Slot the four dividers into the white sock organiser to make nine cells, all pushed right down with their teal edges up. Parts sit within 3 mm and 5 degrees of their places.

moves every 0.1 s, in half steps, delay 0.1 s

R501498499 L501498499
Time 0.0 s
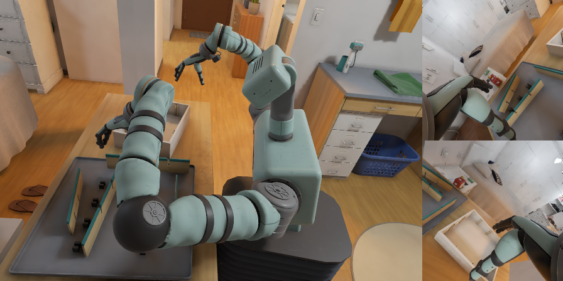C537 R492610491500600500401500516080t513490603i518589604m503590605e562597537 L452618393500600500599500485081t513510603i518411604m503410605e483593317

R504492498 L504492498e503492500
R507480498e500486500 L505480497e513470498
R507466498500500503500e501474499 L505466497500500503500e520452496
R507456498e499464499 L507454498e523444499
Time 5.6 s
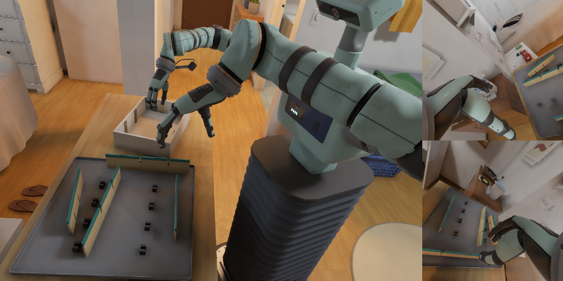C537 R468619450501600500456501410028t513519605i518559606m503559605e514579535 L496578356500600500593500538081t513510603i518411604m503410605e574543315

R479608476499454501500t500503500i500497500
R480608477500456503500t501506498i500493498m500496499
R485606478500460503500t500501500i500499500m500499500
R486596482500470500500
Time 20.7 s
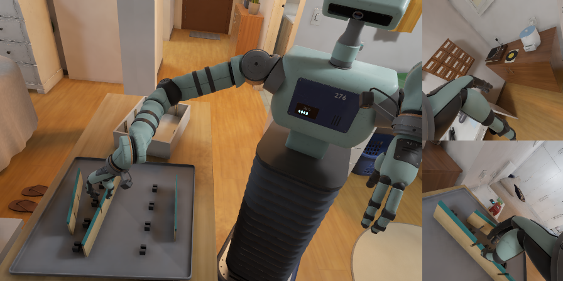C537 R437661386500600500400500500020t513523604i518556605m504555605e477608460 L572578323500600500546500589081t513510603i518411604m503410605e658543342

hold
hold
hold
R494506519500502500500
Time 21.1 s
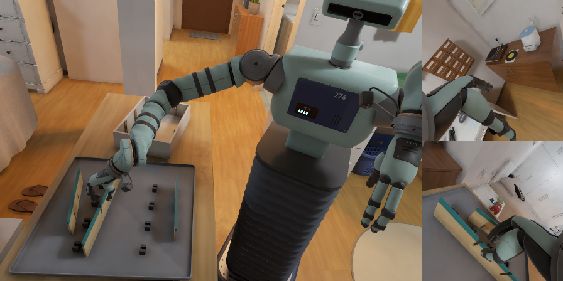C537 R437663386500600500400500501020t513523604i518556605m504555605e477609459 L572578323500600500546500589081t513510603i518411604m503410605e658543342

R485522535500506500500t500502500i500498500m500498500
R490540526t500505500i500496500m500495500
R499552510i500496500
R501550501t500504500i500495500m500495500
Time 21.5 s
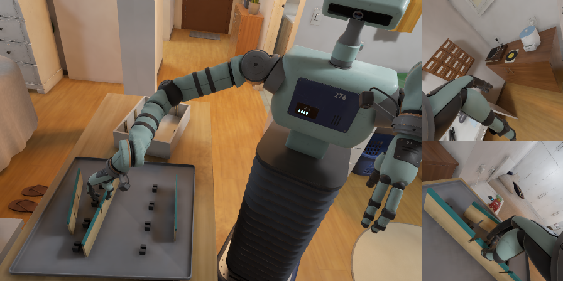C537 R435670391501600500400501503014t513526604i518554605m504552605e478612461 L572577323500600500546500589081t513510603i518411604m503410605e658543342

R503540500499500501500t500504500i500495500m500495500
R504524501t500504500i500495500m500495500
R503512503t500504500i500495500m500495500
R501502501t500504500i500495500m500495500
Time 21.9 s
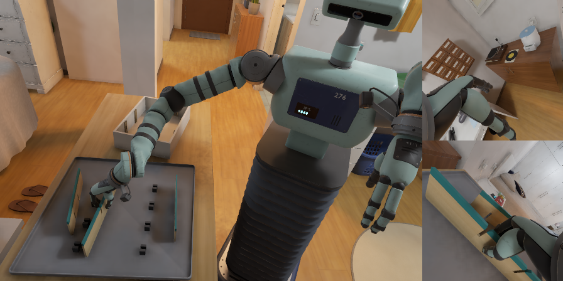C537 R435678391500600500400500503004t513530604i518548605m504547605e480615460 L572578323500600500546500589081t513510603i518411604m503410605e658543342

R501498501t500499500i500495500m500500499
Rt500503499i500499499m500499499
Rt501509497i499496498m500498498
Rt501514495i499494497m500495498
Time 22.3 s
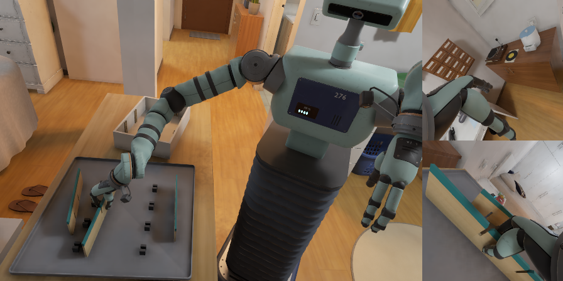C537 R434679391500600500400500503003t513530605i518545606m504546605e480615460 L572578323500600500546500589081t513510603i518411604m503410605e658543342

Rt501514495i499492497
R501492501
R501480501
R503464500
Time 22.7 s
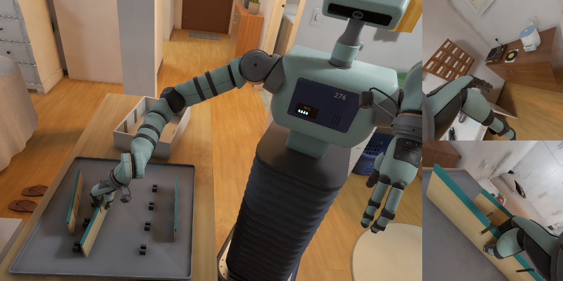C537 R434678391500600500400500503000t513532604i518545605m503545605e479615461 L572578323500600500546500589081t513510603i518411604m503410605e658543342

R504442501e486472506
R504420501
R503398505500496500500
R505390515500490500500
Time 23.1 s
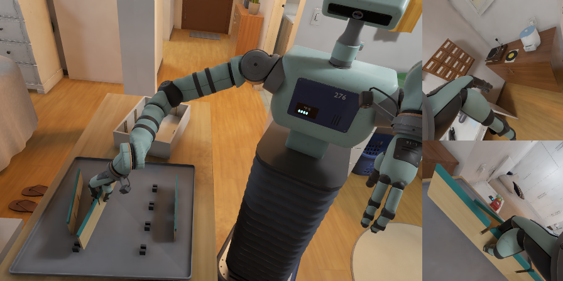C537 R434667391500600500400500503000t513532604i518545605m503545605e477610463 L572578323500600500546500589081t513510603i518411604m503410605e658543342

R512408540501472499500
R520434568501452499500
R523458582500442500500
R526476585500440500500
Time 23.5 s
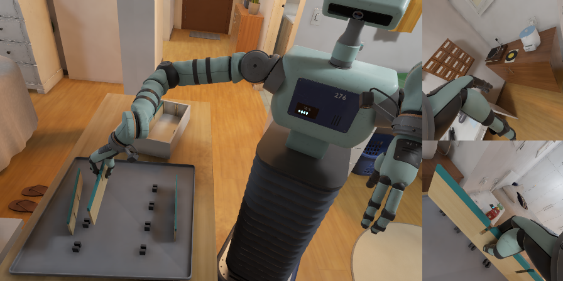C537 R437649399499600500402499482000t513532604i518545605m503545605e474596478 L572578323500600500546500589081t513510603i518411604m503410605e658543342

R526488585501440499500
R526494582501438499500
R526494579501438499500
R527496578501438499500
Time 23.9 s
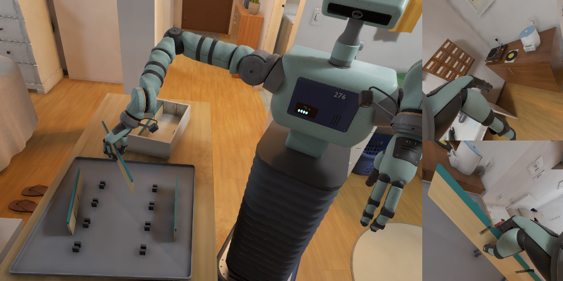C537 R442647420499600500423499436000t513532604i518545605m503545605e480563497 L572577323500600500546500589081t513510603i518411604m503410605e658543342

R529496579500438497500
R529494585500438497500
R528494589501440499500e521448476
R528496592501440499500
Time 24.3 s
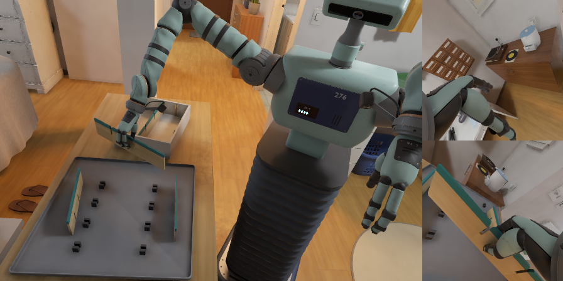C537 R447647434500600500455500411000t513532604i518545605m503545605e485546492 L572578323500600500546500589081t513510603i518411604m503410605e658543342

R529496590501438499500
R529496587501438499500
R528498586501440499500
R528498586501440499500
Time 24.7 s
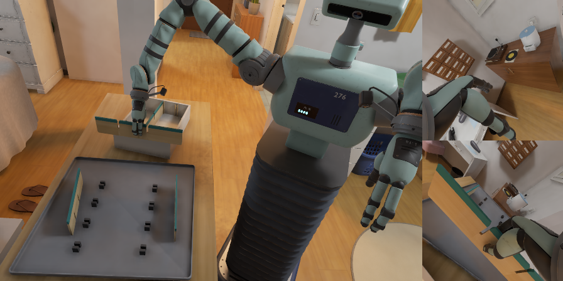C537 R453646453499600500499500400000t513532604i518545605m503545605e487541490 L572578323500600500546500589081t513510603i518411604m503410605e658543342

R528498586503438500500
R526498585503438500500
R526496585503438497500
R528496586503440500500t501512496m501494498
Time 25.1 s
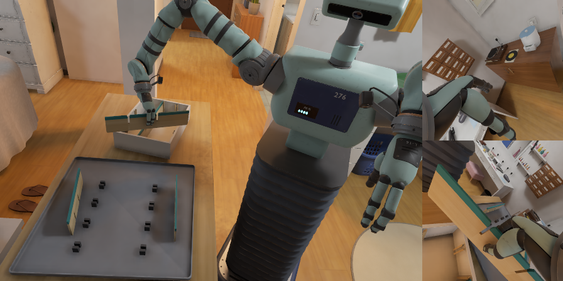C537 R458646471499600500543501410000t513532604i518545605m503545605e487543492 L572578323500600500546500589081t513510603i518411604m503410605e658543342

R528498586503440500500
R526498585501438499500
R526500585501438499500
R528506583503440500500
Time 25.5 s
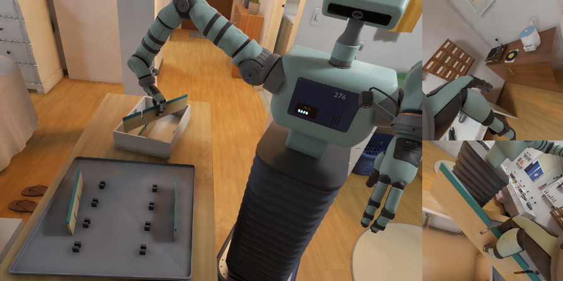C537 R463646489499600500579501438000t513532604i518545605m504545606e486545493 L572578323500600500546500589081t513510603i518411604m503410605e658543342

R524514575503446500500
R519522563503456500500
R514528542501470501500
R510528525500482500500
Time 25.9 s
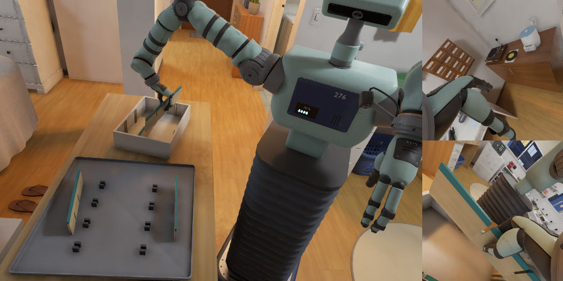C537 R468650505499600500596501473000t513532604i518545605m504545606e485547494 L572578323500600500546500589081t513510603i518411604m503410605e658543342

R506520511
R504510504
R504502501501500501500
hold
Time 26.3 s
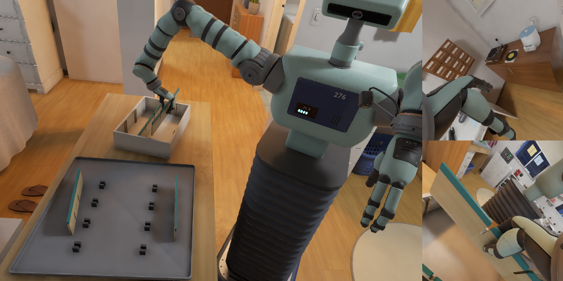C537 R469656508499600500598501481000t513532604i518545605m504545606e484551497 L572578323500600500546500589081t513510603i518411604m503410605e658543342

hold
R502502504496496489500
R503510505493492481500m500494496
R503512505496494486500
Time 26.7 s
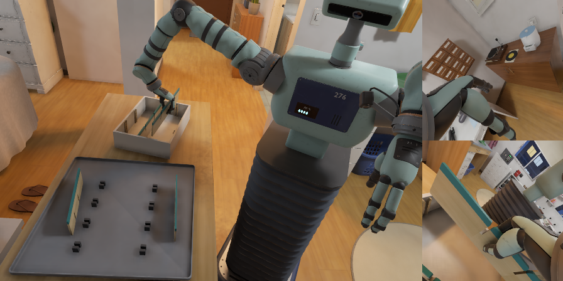C537 R469656508502600499598498482000t513532604i518545605m504545606e484553497 L572578323500600500546500589081t513510603i518411604m503410605e658543342

R503508503
R503508500
R504508498
R504508498
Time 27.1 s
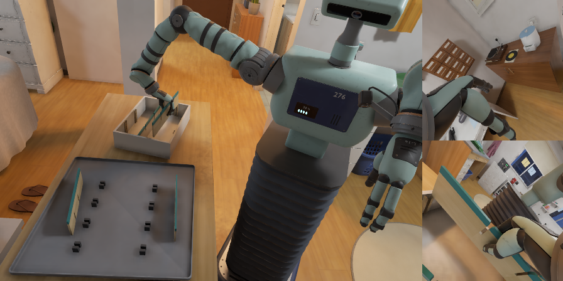C537 R469659509508600498599491485000t513532604i518545605m504544605e483558500 L572578323500600500546500589081t513510603i518411604m503410605e658543342

R503510500
R501512501497498500500
R500512503
R500508503499500501500
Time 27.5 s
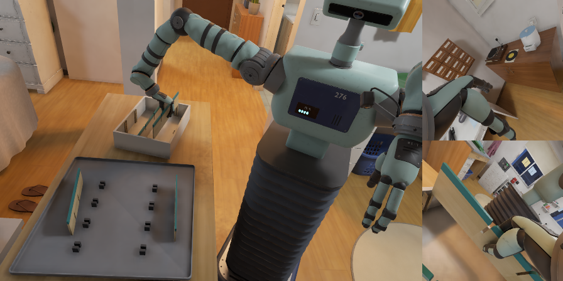C537 R470661508508600497599492486000t513532604i518545605m504544604e482560501 L573578323500600500546500589081t513510603i518411604m503410605e658543342

hold
hold
R504502501
hold
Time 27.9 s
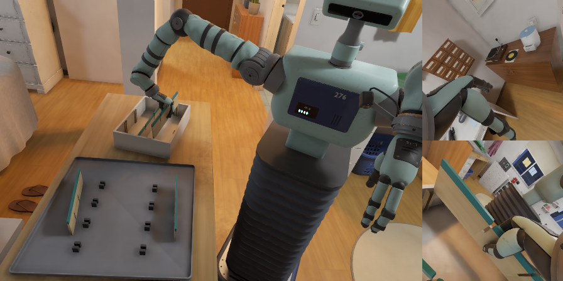C537 R469662508508600497599492486000t513532604i518545605m504544604e482561501 L572578323500600500546500589081t513510603i518411604m503410605e658543342

R503492503
R503482503m500496498
R504480501500498506500
R506484500502496510500
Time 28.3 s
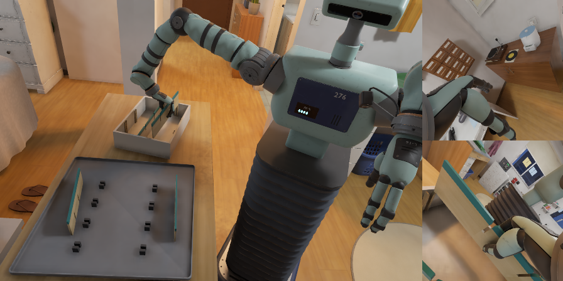C537 R469660509507600497599493486000t513532604i518545605m504544604e483558500 L572578323500600500546500589081t513510603i518411604m503410605e658543342

R506488500502496510500
R504490501503496508500
hold
hold
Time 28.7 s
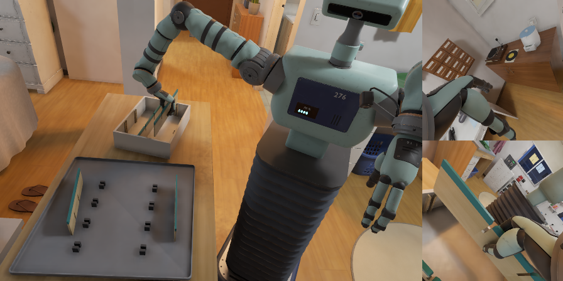C537 R470658508500600499599500489000t513532604i518545605m504544604e483554498 L572578323500600500546500589081t513510603i518411604m503410605e658543342

R501496501
hold
hold
hold
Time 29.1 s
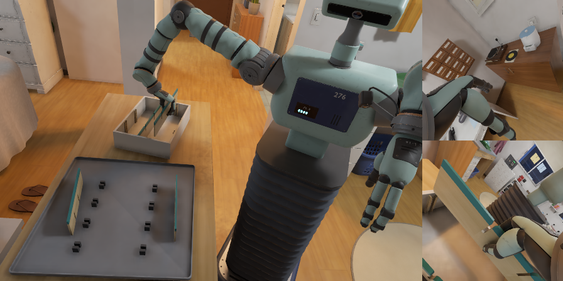C537 R470658509501600499599499489000t513532604i518545605m504544604e483554498 L572578323500600500546500589081t513510603i518411604m503410605e658543342

R503500500501500499500
R501504499501500496500
R501510499
R501516499
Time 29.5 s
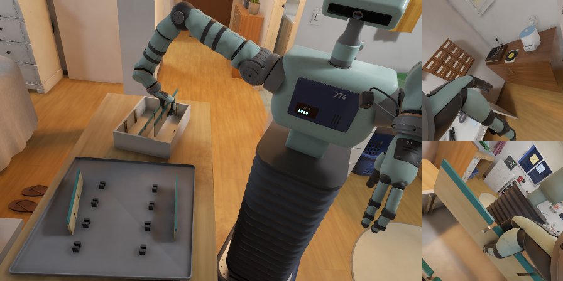C537 R470659508503600500599497489000t513532604i518545605m504544604e483556499 L572578323500600500546500589081t513510603i518411604m503410605e658543342

R503516500
R503510500
R503508500
R503506500497500500500
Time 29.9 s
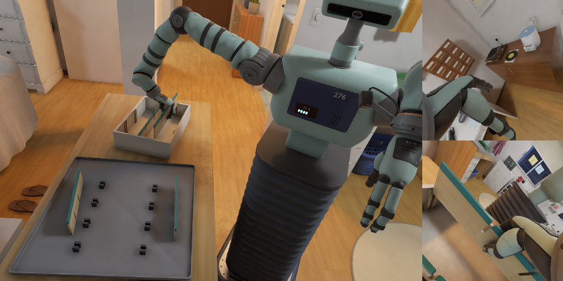C537 R470663508503600500599497489000t513532604i518545605m504544604e482559500 L572578323500600500546500589081t513510603i518411604m503410605e658543342

R503502500
hold
hold
hold
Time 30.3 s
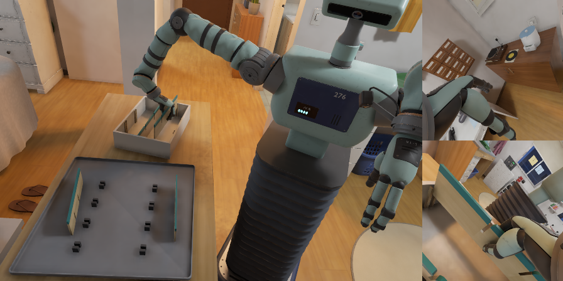C537 R470664508503600498599497489000t513532604i518545605m504544604e482560501 L572578323500600500546500589081t513510603i518411604m503410605e658543342

R503496503501500501500t499513495i500493497m500496499
R504494504503500503500
R504496504506500502500
R504498501506498500500
R503498500
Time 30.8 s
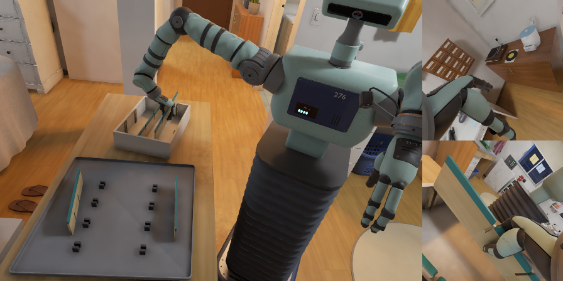C537 R470664509501600501599499489000t513532604i519545605m504545605e482559500 L572578323500600500546500589081t513510603i518411604m503410605e658543342

R503498500503500500500
R503498500
hold
hold
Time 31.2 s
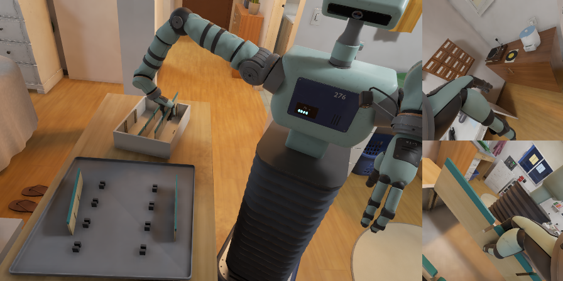C537 R470665508502600503599498489000t513532604i519545605m504544605e482560500 L572578323500600500546500589081t513510603i518411604m503410605e658543342

R503482500
R503468500
R503462500
R501464501499500499500
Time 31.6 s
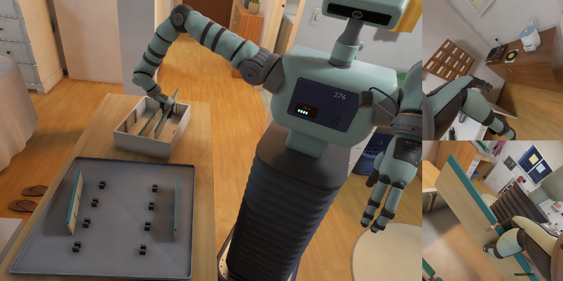C537 R470661508502600503599498489000t513532604i519545605m504545605e483557499 L572578323500600500546500589081t513510603i518411604m503410605e658543342

R501480501493500496500
R503496500488500492500
R503502500488502492500
R501502501491502495500
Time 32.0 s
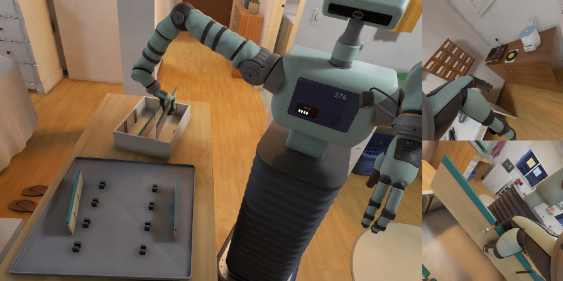C537 R470658508506600497599494489000t513532604i519545605m504545605e483555498 L572578323500600500546500589081t513510603i518411604m503410605e658543342

R503500500496500496500t501512495i499494497m500495496
R503498500499500499500
R503496500
hold
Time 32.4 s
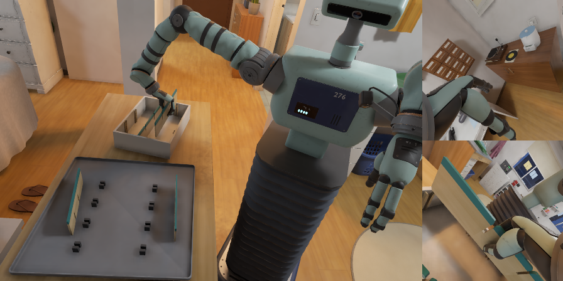C537 R470658508508599494599491489000t513532604i519545605m503545604e483558500 L572578323500600500546500589081t513510603i518411604m503410605e658543342

hold
hold
R502500504500502506500
R502504504501502508500
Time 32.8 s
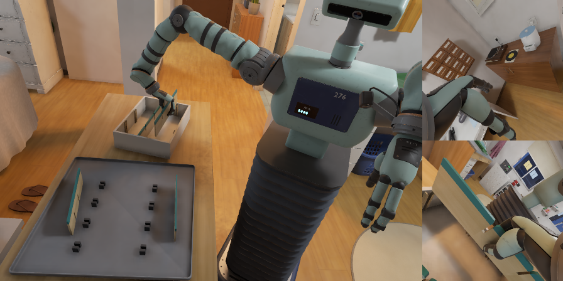C537 R470659508506600494599493488000t513532604i519545605m503545604e483557499 L572578323500600500546500589081t513510603i518411604m503410605e658543342

R503510503
R504516501
R503514503
R503510503
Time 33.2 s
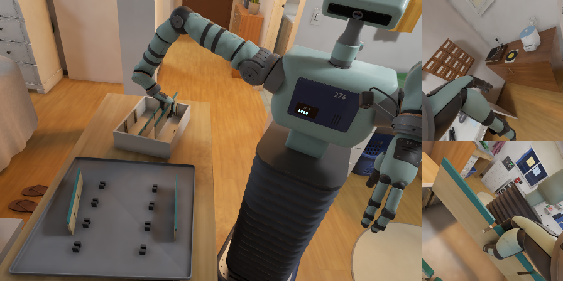C537 R470662508505600494599495488000t513532604i519545605m503545604e483559500 L572578323500600500546500589081t513510603i518411604m503410605e658543342

R501508501501500501500
R503508500
R503502500501500501500
R503498500
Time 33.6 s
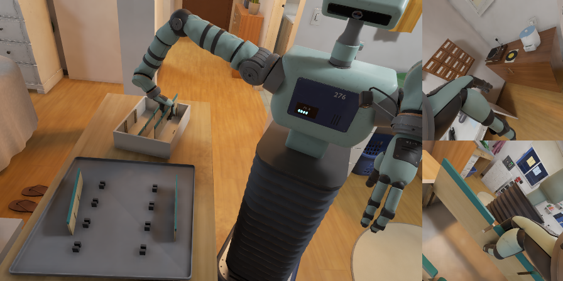C537 R470665508504600495599495488000t513532604i519545605m503545604e482561501 L572578323500600500546500589081t513510603i518411604m503410605e658543342

hold
hold
R501500501501500499500
R501506501503500500500
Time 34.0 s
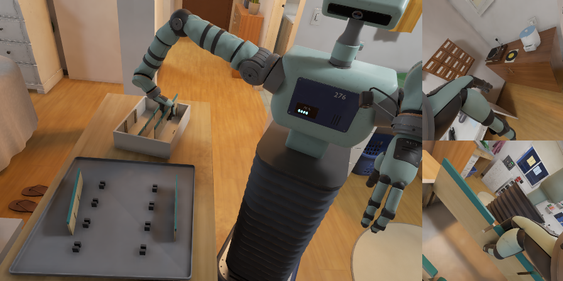C537 R470665508504600496599495488000t513532604i519545605m503545604e482561501 L572578323500600500546500589081t513510603i518411604m503410605e658543342

R503512500503500500500
R503518500
R503522500
R503522500
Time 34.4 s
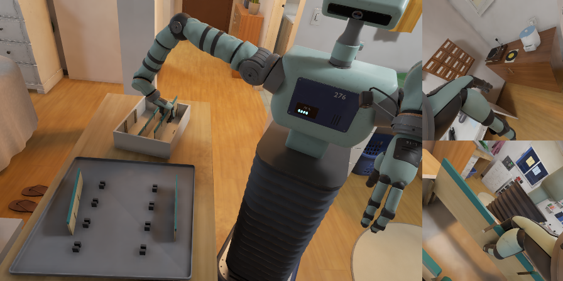C537 R470669508505600497599495488000t513532604i519545605m503545604e482566503 L572578323500600500546500589081t513510603i518411604m503410605e658543342

R503524500
R503524500
R501522501
R503520503
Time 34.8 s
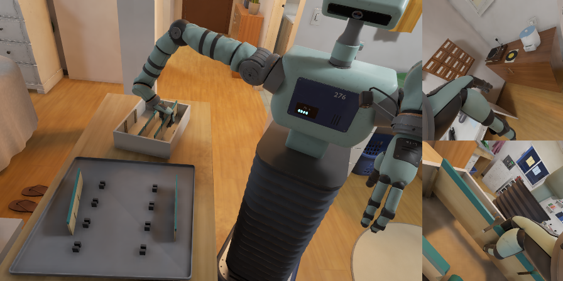C537 R470675508505600497599495488000t513532604i519545605m503545604e482570504 L572578323500600500546500589081t513510603i518411604m503410605e658543342

R504516501
R503512500
R501508501i499493498m500496499
R501504501
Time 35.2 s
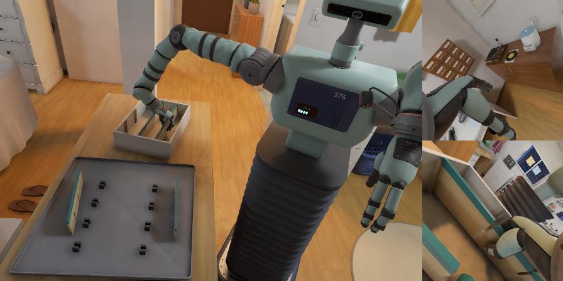C537 R470679508505600497599495488000t513532604i519545605m503545604e482575505 L572578323500600500546500589081t513510603i518411604m503410605e658543342

R503500500
hold
R503500500
hold
Rt500509497i499495498
R503498500t500503499i500498499m500499499
Rt500499500i500501500m500501500
R503496500t500499500i500501500
Rt500498500i500502500m500502500
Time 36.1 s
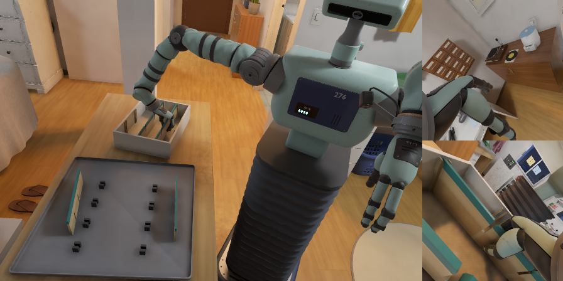C537 R470679508505600497599495488003t513531604i518546605m503546605e482575505 L572578323500600500546500589081t513510603i518411604m503410605e658543342

Rt500498500i500503500m500503500
Rt500494500i500507500m500507500
Rt500493500i500508500m500508500
Rt500495500
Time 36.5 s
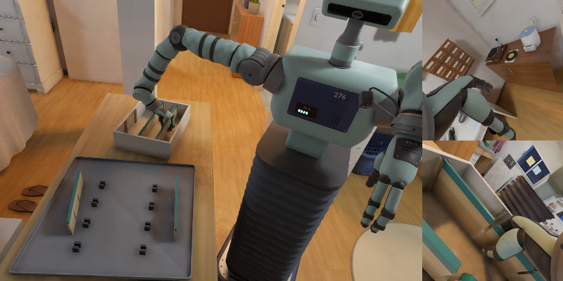C537 R470679508505600497599495488014t513526604i518552605m503552605e482575505 L572578323500600500546500589081t513510603i518411604m503410605e658543342

R501482501
R501460501
R503434500i499500500
R504414501
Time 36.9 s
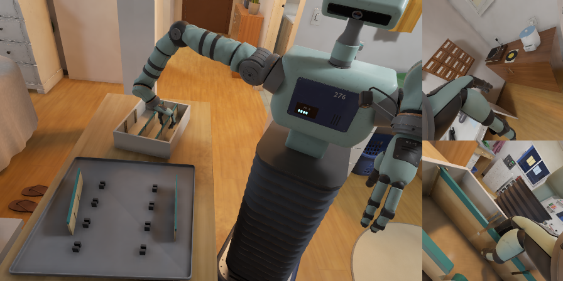C537 R469674508505600497599495488019t513523604i518556605m503555605e482571504 L572578323500600500546500589081t513510603i518411604m503410605e658543342

R503402500m500501500
R503396500
R503410500
R501434501
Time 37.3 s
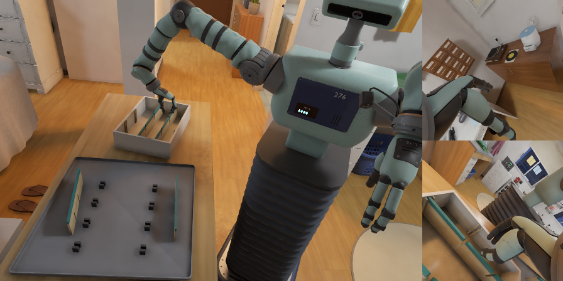C537 R470653508504600497599496487019t513523604i517555605m503556605e483553497 L572578323500600500546500589081t513510603i518411604m503410605e658543342

R503462503
hold
hold
R501496501
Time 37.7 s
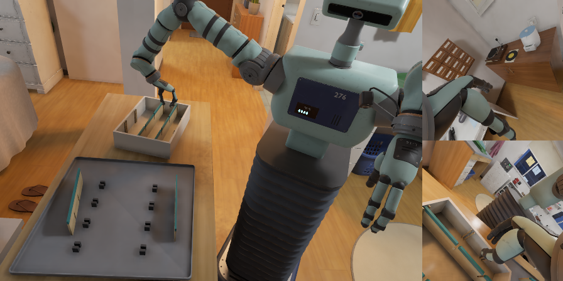C537 R470647508505600497599495487020t513523604i517555605m503556605e485547494 L572578323500600500546500589081t513510603i518411604m503410605e658543342

hold
R500498500500502503500
R490506496501506508500
R472516489501512517500
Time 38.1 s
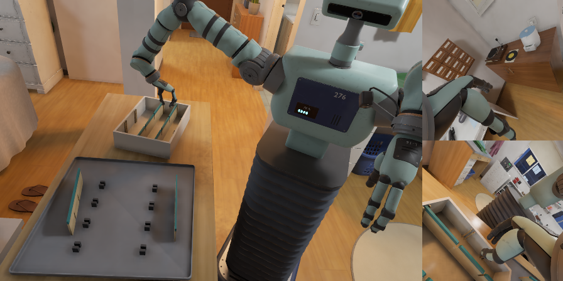C537 R469647508503600497599497486020t513523604i517555605m503556605e485547494 L572578323500600500546500589081t513510603i518411604m503410605e658543342

R452524482502522528500
R432530474502532537500
R413532466501542544500
R394532454496556550500
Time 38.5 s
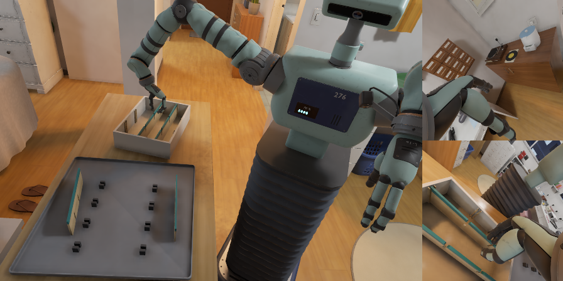C537 R455653503481598501593518468020t513523604i517555605m503556605e485549495 L572578323500600500546500589081t513510603i518411604m503410605e658543342

R377528439489568554500
R365518420481580555500
R360506402470594551500
R362492394460604545500
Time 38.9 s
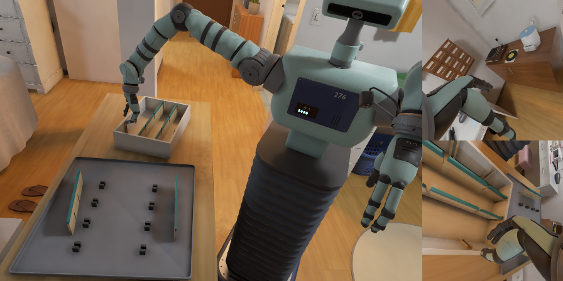C537 R422659486447583515541540418020t513523604i517555605m503556605e482558499 L572578323500600500546500589081t513510603i518411604m503410605e658543342

R370480393451610537500
R387476395443614525500
R413478388440610514500
R440484366441598504500
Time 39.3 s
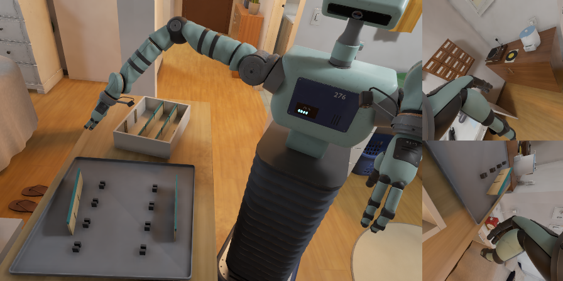C537 R398656464451582528458505410020t513523604i517555605m503556605e478570497 L572578323500600500546500589081t513510603i518411604m503410605e658543342

R470490347444584493500
R497490340449572485500
R522484340455562479500
R540476346463550475500
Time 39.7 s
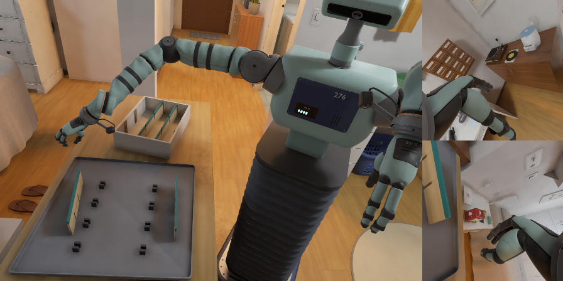C537 R395655434472594518418486444020t513523604i517555605m503556605e474581487 L572578323500600500546500589081t513510603i518411604m503410605e658543342

R551470361472540475500
R555466381479530476500
R552466402486522480500
R542472428491514484500
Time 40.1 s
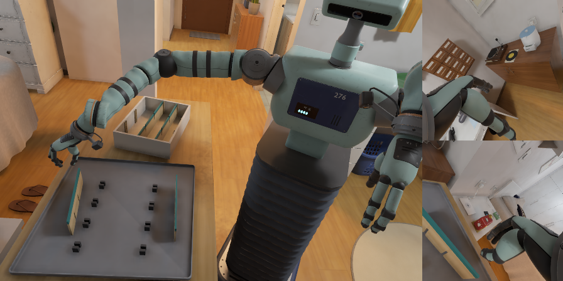C537 R407649402495600503403496474020t513523604i517555605m503556605e471588469 L572578323500600500546500589081t513510603i518411604m503410605e658543342

R531478453492508491500
R518486476497504495500
hold
hold
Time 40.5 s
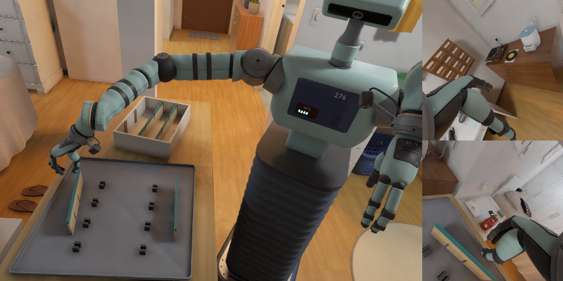C537 R411646395500600500402500478020t513523604i517555605m503556605e471588465 L572578323500600500546500589081t513510603i518411604m503410605e658543342

hold
R503518500
R503542500
R503562503499500501500
